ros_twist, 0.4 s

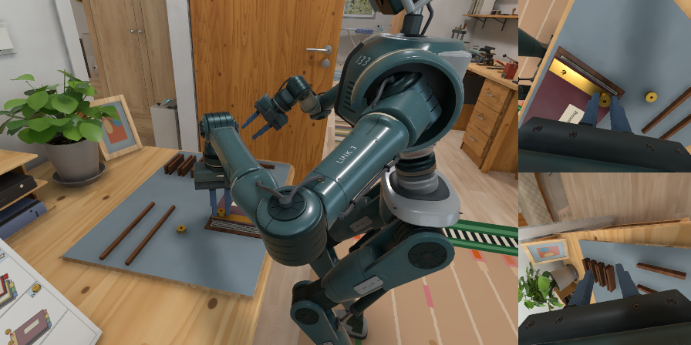R 426 -110 898, 70 9 -71, -70 -10 -70, 40. L 395 249 830, 0 0 -100, 91 41 0, 20. Base. Camera 172 791 1255, 21 -85 -48, -97 -25 3

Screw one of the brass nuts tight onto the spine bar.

right_twist: {linear: {x: 0.000, y: 0.000, z: 0.000}, angular: {x: 0.00, y: 0.00, z: 0.00}}
right_gripper: {position: 0.040}
left_twist: {linear: {x: 0.000, y: 0.000, z: 0.000}, angular: {x: 0.00, y: 0.00, z: -0.98}}
left_gripper: {position: 0.000}
cmd_vel: {linear: {x: 0.000, y: 0.000}, angular: {z: 0.000}}
